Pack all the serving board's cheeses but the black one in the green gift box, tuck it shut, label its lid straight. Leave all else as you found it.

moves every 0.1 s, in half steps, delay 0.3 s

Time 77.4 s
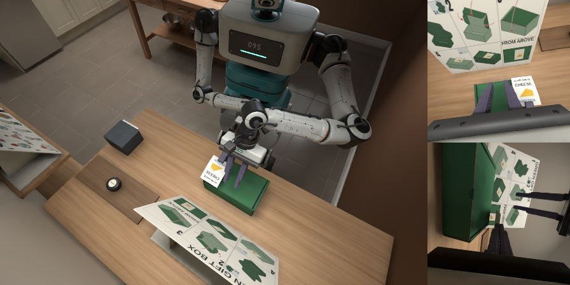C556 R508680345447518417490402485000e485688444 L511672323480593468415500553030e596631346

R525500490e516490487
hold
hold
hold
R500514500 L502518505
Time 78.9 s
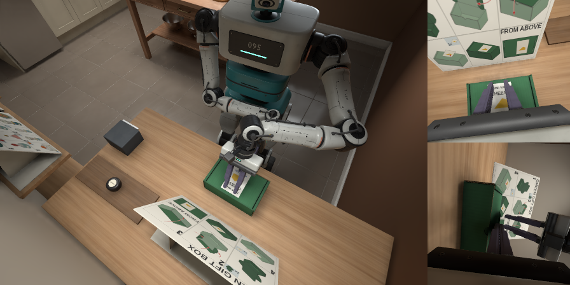C556 R522690341447518417491402485000e494684436 L511688324480593468415500553030e598639348

L500520500
L500512500
R502500501 Le503496499
hold
hold
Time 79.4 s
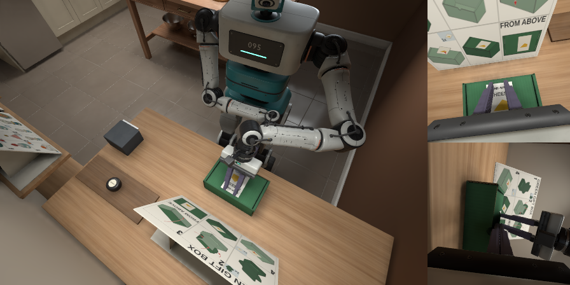C556 R522691341447517417491402485000e493684436 L511692324480593468415500553030e599641348

R502500501500500500510
R502500501500500500509
hold
hold
hold
hold
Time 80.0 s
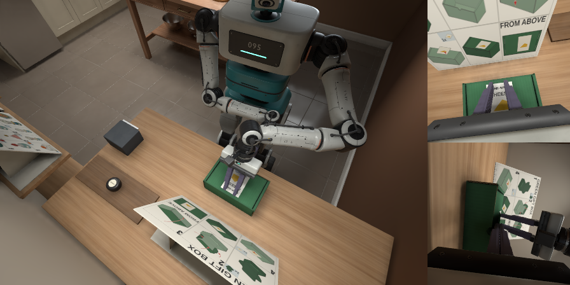C556 R522691341447517417490402485000e493684436 L511692324480593468415500553030e599640348

R503502503500496500500
R513502518500480496500
R523502534501462492503
R517502545502456490500
R507500550502458490514
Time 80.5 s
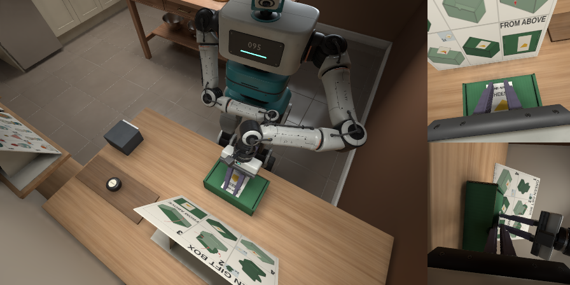C556 R523691342453518413490402485008e490686438 L511692324480593468415500553030e599640348

R481504550505470491500 L500500500
R457510552508484495513e413490544 L502492501
R443508549510492495500e420484542 L517494523
R437512547510494495513e422482547 L529498547
R438506545508494497500e426478549 L523510536
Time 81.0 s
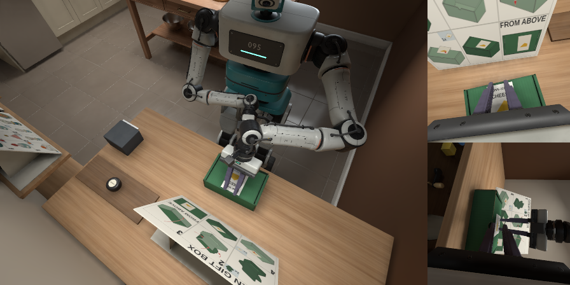C556 R522688355486521403488403481032e464686450 L511692324480593468415500553030e599640348

R435514546511494498514e426470553 L508518514
R436512544511494498500e427462556 L500514500
R433522547513496499514e427456562 L502514494501500498500
R439502543508494497500e430448561
R444496541508492497511
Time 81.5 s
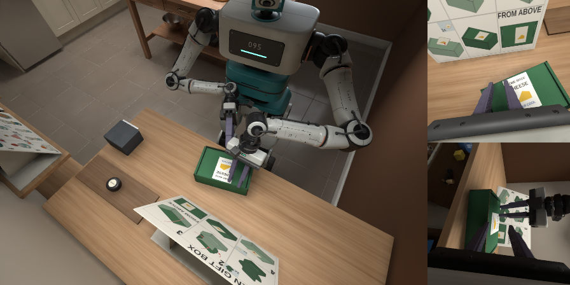C556 R507688368495528404486405473057e443678464 L515692331479592468415499553030e603641348

R444496541508492497500
R447496538506492496500
R468498522
L502512494
L502504494
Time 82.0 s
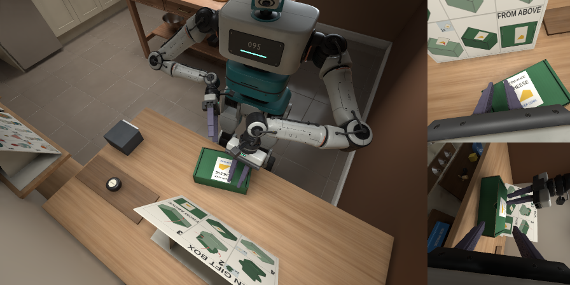C556 R492688380504534406484407466080e426661483 L515692331479592468416499554030e604641348

L507496498
L519496522
L529498547
L523510536
L508518512
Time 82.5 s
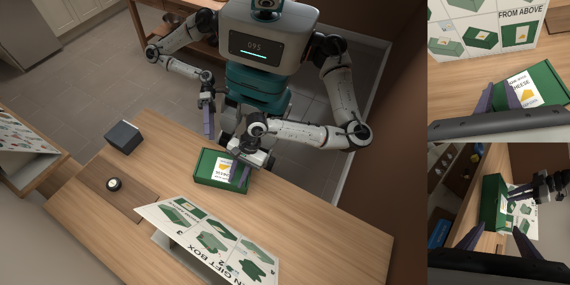C556 R491688381504534406484407466080e425660484 L517692333480593468415500553030e605641348

L500514500
hold
hold
hold
hold
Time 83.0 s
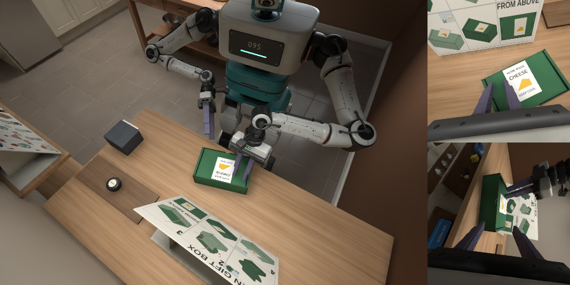C556 R491688381504534406485407466080e425660484 L520693338480592468415500553030e607642349

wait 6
R499502497
hold
hold
R499500497
hold
L499508497
L501488498
L506464496502500501516
R500500500 L526438488
L551430483500500500535
L566428478
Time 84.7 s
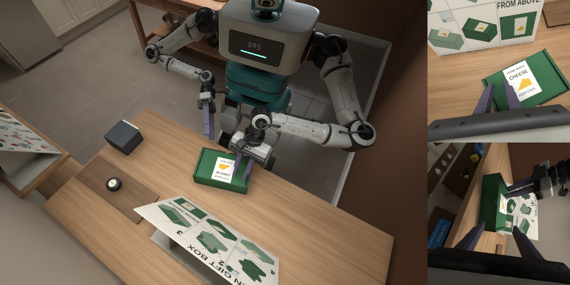C556 R491688380504534406484407466080e425660484 L520691338480593468415500553030e608640349

L571430476500500500540
L567436476501500498527
L559444480e547468511
L534468489e531478508
L510490495500500500500
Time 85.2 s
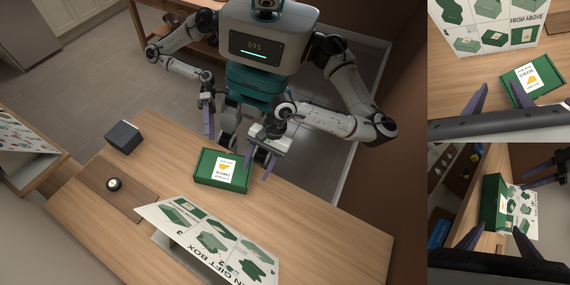C556 R491688380504534406484407466080e425660484 L536672332479593468415500553080e623631350

hold
hold
hold
hold
R474514490518496492500 L498522506499522504500
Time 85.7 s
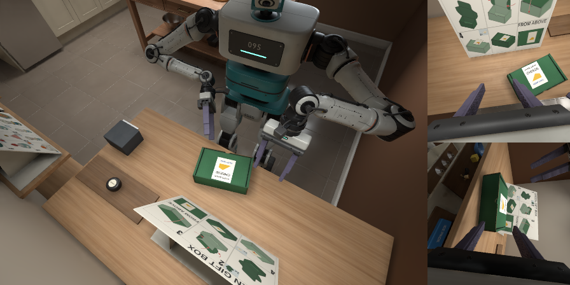C556 R491688380504534406484407466080e425660484 L542666330480593468416500554080e626628351

R449524483536490484500 L496542511497544507500
R446522479539490481500e455402494 L496544511497544507500
R454518480537492482500 L496534509497538507500
R456518481537492482500 L496532509497534507500
R465518480537492482500 L497530507497532507500
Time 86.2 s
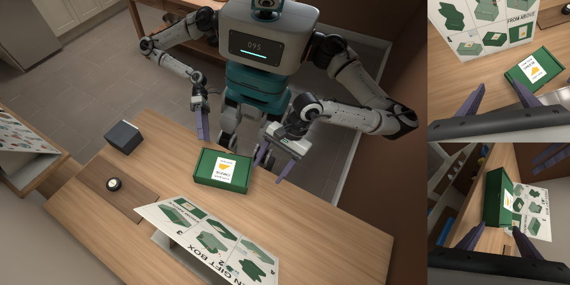C556 R483692377513551415478418447080e418646484 L541673332469591473431498572080e634631355

R475516476537492482500 L497530507498532506500
R480516473539492483500 L499530508498532506500
R483516470539490481500e499478440 L498532510498532506500
R489516466545490478500e510504423 L498536512497536507500
R494514459550488476500e522518402 L497540514497542507500
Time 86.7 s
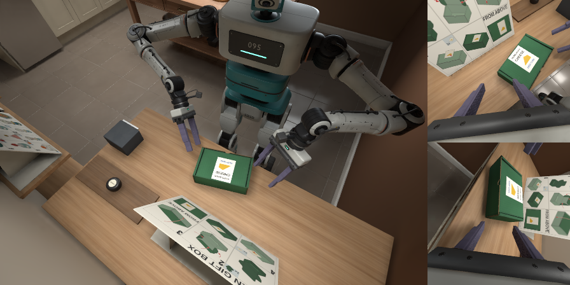C556 R473696371529573438471445422080e414632475 L540681334457588483457496590080e642634361

R500512460550488476500 L499542513497544507500
R500510461545490478500 L499542513497544507500
R498508465537492482500 L499542515496544509500
R497504480521496489500 L499544515496546509500
R498502495 L499542515495546509500
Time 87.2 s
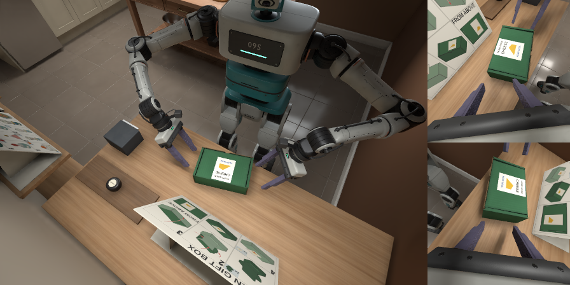C556 R471700360551583477474490404080e421634449 L540692338447585500494497600080e646636364

L500524511496528505500
L500508504
L500500500500502500500
R498500499500500500500
hold
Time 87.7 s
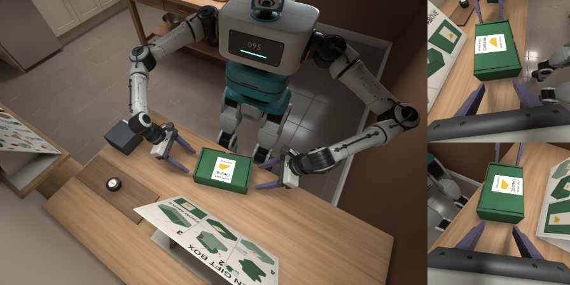C556 R471700358556582486476500403080e425635441 L540700340444582514524500597080e645640364

hold
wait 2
R502500501
hold
hold
R502502501 L498502499
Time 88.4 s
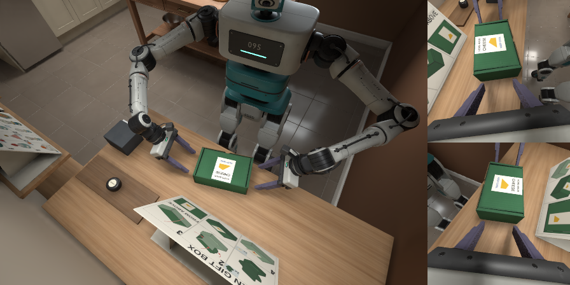C556 R471700358556582486476500403080e425635441 L540700340444582514525500597080e644640364

R509512499 L490512503
R517522496 L483522504
R521522495 L480524503
R519520496 L480520503
R517514496 L483512504
R512508496 L488506504
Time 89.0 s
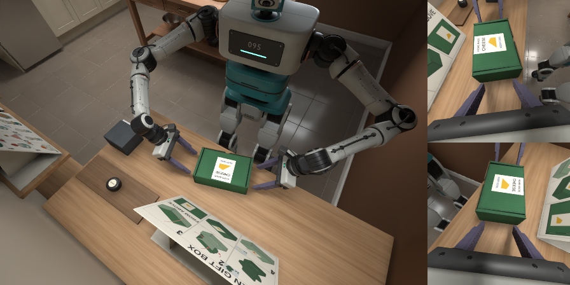C556 R474703357556582486476500403080e426637440 L537703341444582514525500597080e642642363

R507502498
hold
L497500501
hold
hold
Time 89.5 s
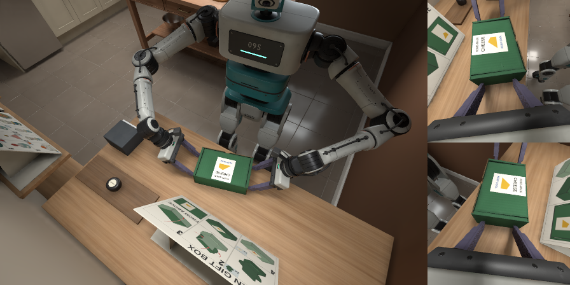C556 R477706357555582486475500403080e427638439 L534706341445582514524500597080e640644362

R513498494498506499500 L504500484500506500500
R521498489498512499500 L508498469500512500500e487496489
R525500486501514498500e500492496 L511498459499514502500
R527500485501514498500e502494494 L511500459499516502500
R527498485500514500500e504500495 L512500457500516500500
R529498485500514500500e503500497 L510498457500514500500
R527500485498516499500e502498494 L509498459500514500500
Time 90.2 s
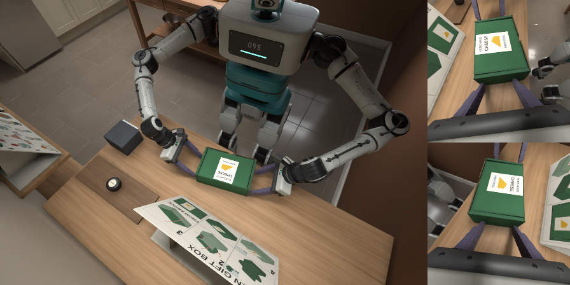C556 R480706354554582482467500405080e427637439 L536706335446582519532500595080e637644360

R527500485499516497500e502498494 L509498459499516502500
R527498485501514498500 L508498462499514502500
R527498485500514500500 L510498463500512500500
R527498487498512499500 L509498465500512500500
R524498488498512499500 L505498470499510502500
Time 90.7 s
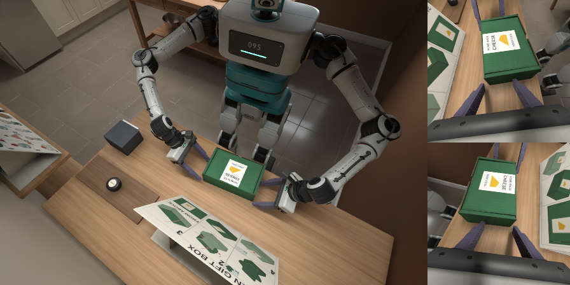C556 R487706350551582474455500411080e428637437 L540706323449582526546500589080e628644356

R514498490 L503500482500506500500
L500498494500502500500
hold
L497500501
hold
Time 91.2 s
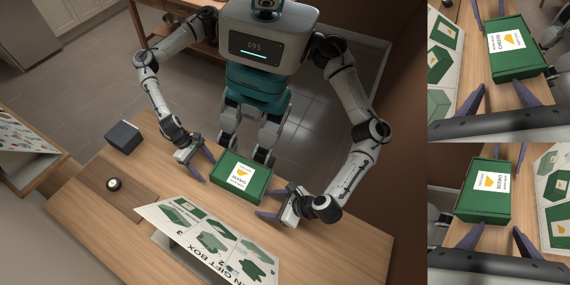C556 R491706348548582470447500415080e429636435 L542706316452582531554499584080e621644353

hold
R503500497
L495500502
R506500496
R508500497 L492498503
L492498503
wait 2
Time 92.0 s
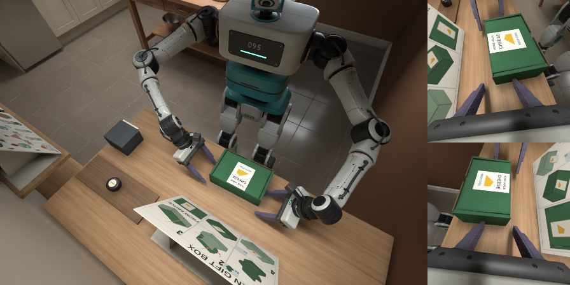C556 R491706347548582470447500415080e429636435 L542706316452582531554500584080e621644353

R501498485 L486500492
R494498476 L479498483
R492498471 L476498478
R492498471 L476498478
R492498471 L476498478
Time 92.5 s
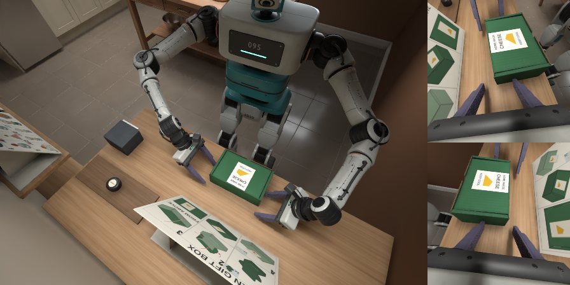C556 R490706345548583470448500415080e430637434 L540706314453582531554500584080e618644352

R490498470 L475498480
R490498470 L476500478
R493498474 L477500481
R498498482 L483498489
L488498498
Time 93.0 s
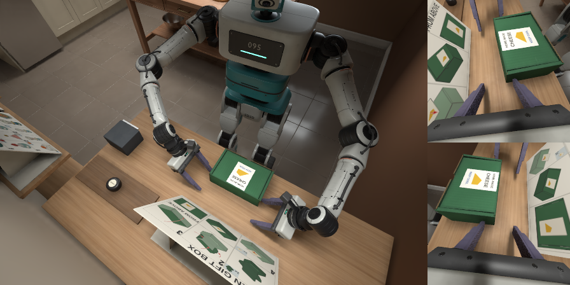C556 R486706339548583471448500415080e433638430 L536706307453582531554499584080e608643350

hold
L490498503
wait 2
R492490505 L506492496
R477480515e477484521 L523484491502496501503
R468466528 L544470504502484494500
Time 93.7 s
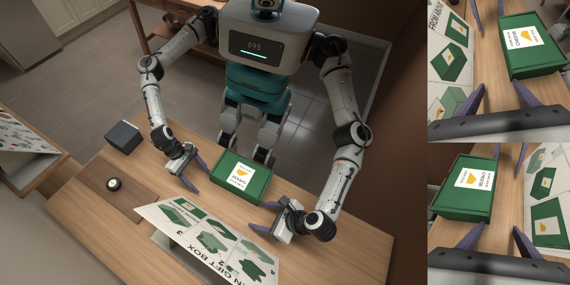C556 R485706337548583471448500415080e434638429 L535706305453583531554500584080e605643349

R471452536 L551456524502474488507e601482517
R477444538500498500500 L549450544504466484500e609474524
R481444540 L541448561505460482505
R481442538501496498500 L528454573505452481500
R483440540 L515460585506444479504
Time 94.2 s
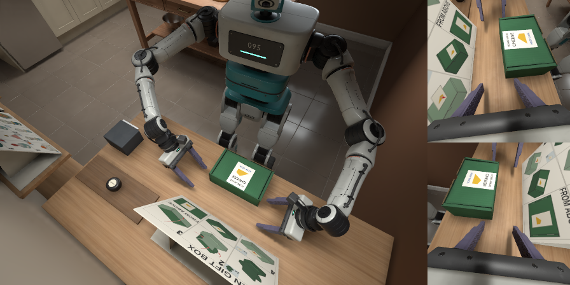C556 R479697343548582469447499415080e426632437 L544698308454585525542496591087e623639352

R483438540 L501470594504440478500
R483442540502498501500 L492480600503438480503
R487458527 L489488603503438482500
R496484511 L489494603503438482500
R499498502501498498500 L488506600503436482500
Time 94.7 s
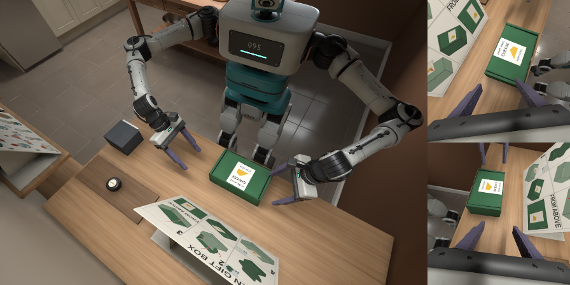C556 R474681354549582470449500414080e420625448 L549688330463593505491491599099e642632360

L483520596502434484500e443512465
L470540580501436487500
L455562558499442491500
L452570537500454496500
L456560520501468498500
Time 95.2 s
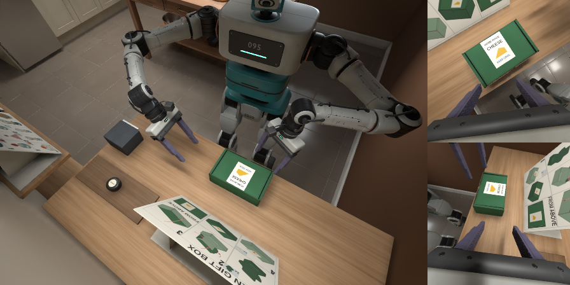C556 R473677357550582471450500413080e419625449 L546689357481597488434497575099e630635354

L470538510501480498500
L488516504
hold
hold
hold
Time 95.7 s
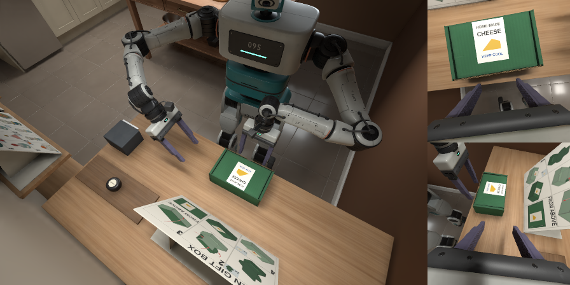C556 R473677357550582471450500413080e419625449 L535704365490598482413501550099e612645351

L499502497
L494508487
L491514477
L490512477
L489508479
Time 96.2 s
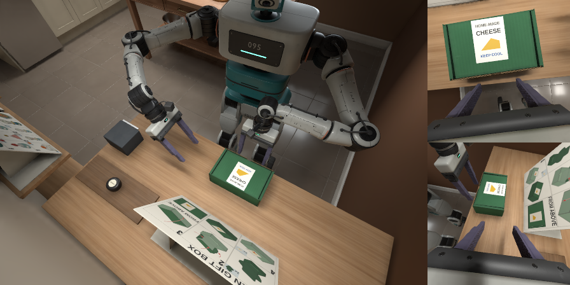C556 R473677357550582471450500413080e419625449 L535704364490598482413500550099e613645351

L487504478
L488500476
L487498473499502502500
L487500473
L487500473500504500500
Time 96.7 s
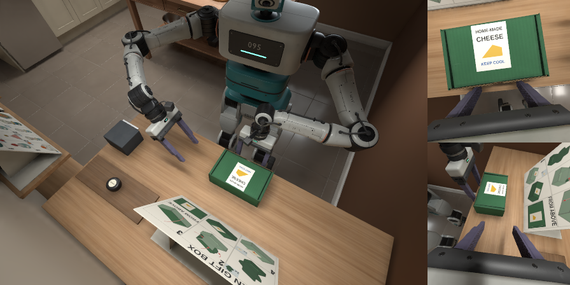C556 R473677357550582471450500413080e419625449 L532707358490598482414500550099e611645351

L487500473
L486500475
L487498478498502499500
L498484495
L508466512
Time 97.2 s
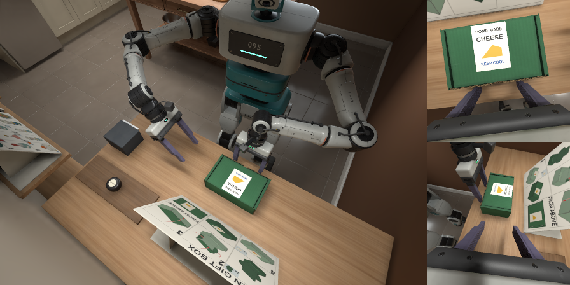C556 R473677357550582471450500413080e419625449 L528707351489598483415500552099e609645350

L511440515499500502500e507470492
L503420508499500502492e501458487
L492414488
L479422466497500501470
L464450442492500503500
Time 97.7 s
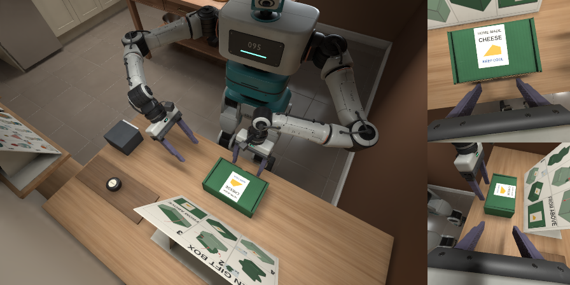C556 R473677357550582471450500413080e419625449 L529697351488598482415500553099e610638348

L454476425489500507478
L448488416488500508500
L449490414488500508482
L450490419486500508500
L457492428487500506500
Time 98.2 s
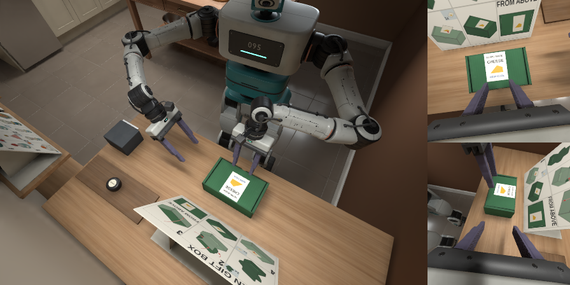C556 R473677357550582471450500413080e419625449 L520682337485596476415500553048e603633346

L476496457492500503500
L492498486497500503500
L499500497
Le504496500
hold
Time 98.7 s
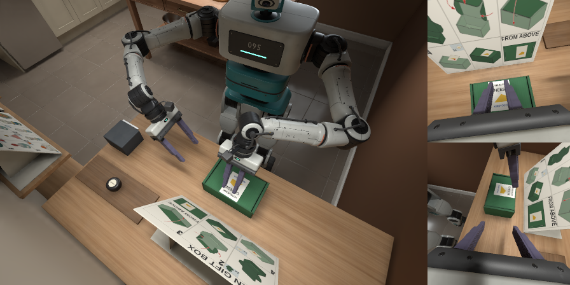C556 R473677357550582471450500413080e419625449 L510680321481593469415500553030e596632346

hold
L499518497
L498536495
L498546495
L498542495
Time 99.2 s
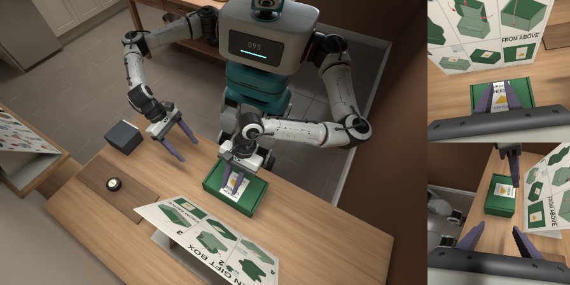C556 R473677357550582471450500413080e419625449 L510681321480593468415500553030e597632346

L499532497
L500522500
L500518500
L500516500
L500510500
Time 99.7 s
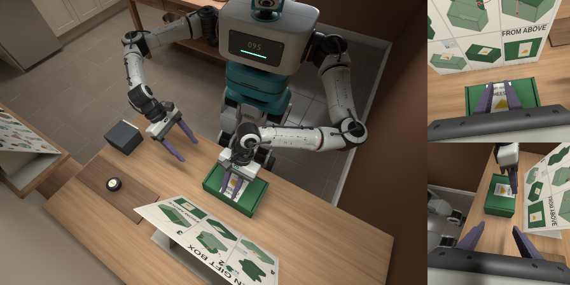C556 R473677357550582471450500413080e419625449 L509691320480593468415500553030e597637347

L500510500
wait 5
L500508500
L500500500
L502492505
L515492527
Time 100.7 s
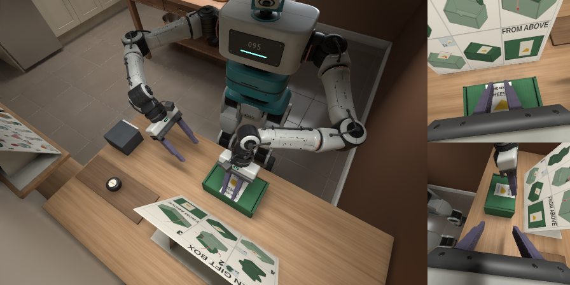C556 R473677357550582471450500413080e419625449 L509692319480593468415500553030e597637347

L529498547e534496500
L524510537e525502501
L508516514
L499514502
hold
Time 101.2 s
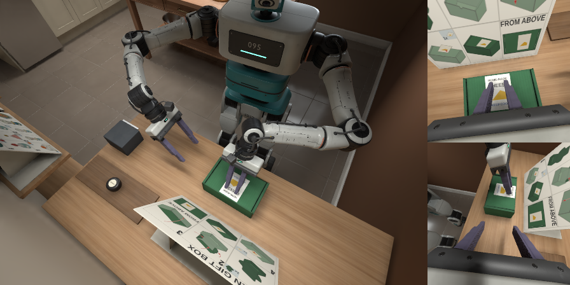C556 R473677357550582471450500413080e419625449 L514692326480592468415500553030e602637347

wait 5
L498508499
L498500499
L501492503
L515492527
L529498547
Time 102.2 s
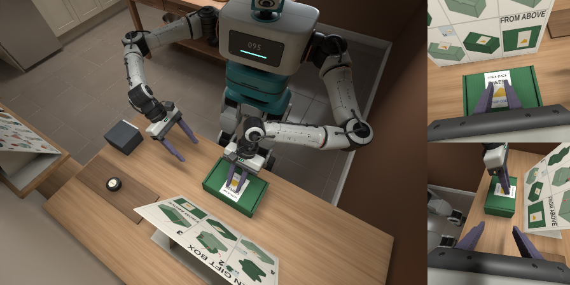C556 R473677357550582471450500413080e419625449 L514693327480593468415500553030e602638347

L523510536
L508518512
L500514500
hold
hold
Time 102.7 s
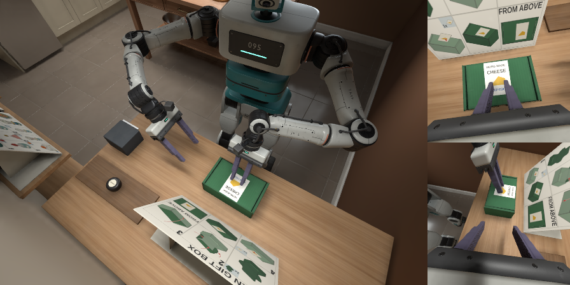C556 R473677357550582471450500413080e419625449 L518693334480593468415500553030e606639348

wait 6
L501486498
L506458496500500500516
L525432486
L547424477500500500535e541456499
L561422468
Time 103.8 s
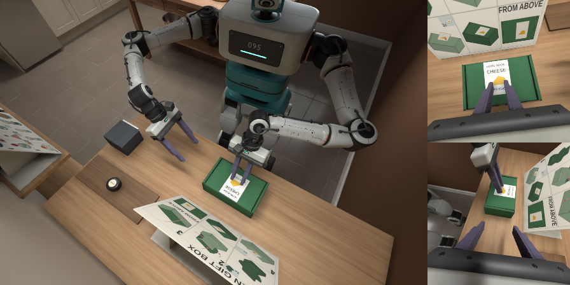C556 R473677357550582471450500413080e419625449 L518691333480593468415500553030e606637348

L566422467502500501540
L563428470503500499524
L553438473
L532464484
hold
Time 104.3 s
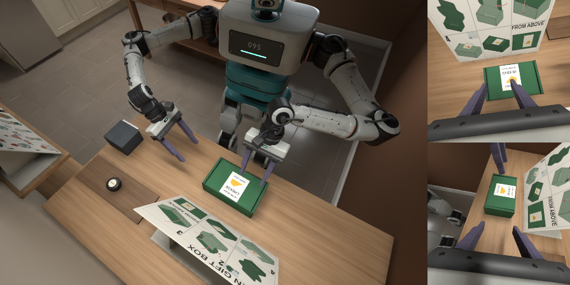C556 R473677357550582471450500413080e419625449 L533670326479593469415499553080e620627349

L501500498
hold
hold
hold
hold
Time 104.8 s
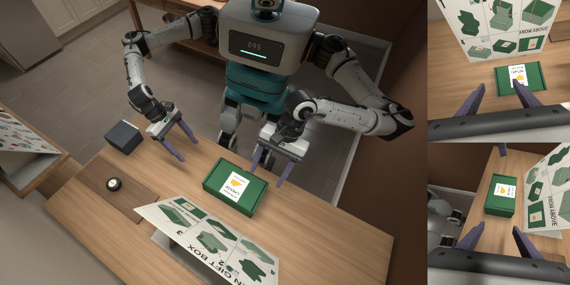C556 R473677357550582471450500413080e419625449 L538663323480593469415500553080e623625349

hold
hold
hold
hold
hold
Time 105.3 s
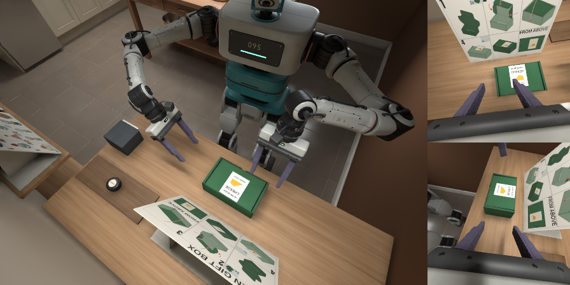C556 R473677357550582471450500413080e419625449 L538663323480593469415500553080e623625349

hold
hold
hold
hold
hold
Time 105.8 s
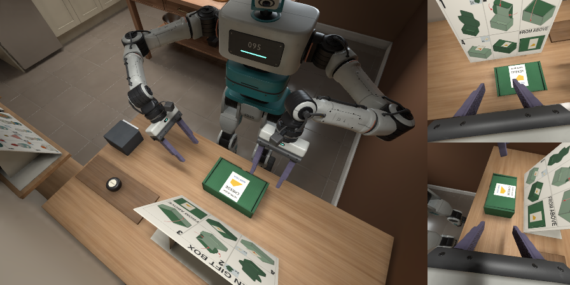C556 R473677357550582471450500413080e419625449 L538663323480593469415500553080e623625349

done
